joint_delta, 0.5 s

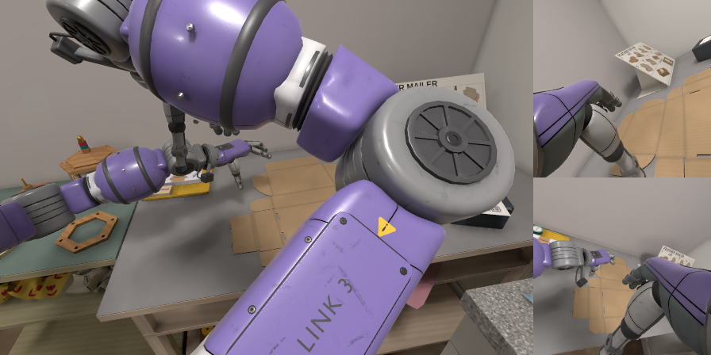R joints 140 30 -66 114 -101 109 -101, 464 -46 358, 0 0 -100, 100 0 0, 96, tips 15 -12 123, 21 106 124, 4 106 125, -13 107 122. L joints 97 24 -64 76 39 -34 27, 731 9 128, 42 -25 -87, -76 42 -49, 96, tips 15 12 123, 21 -106 124, 4 -106 125, -13 -107 122. Torso joints 333. Base. Camera 146 -297 558, 75 34 -57, 37 -93 -7

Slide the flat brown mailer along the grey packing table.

R498500503497504498504500 L507494489499489505505500 T499 B500500500
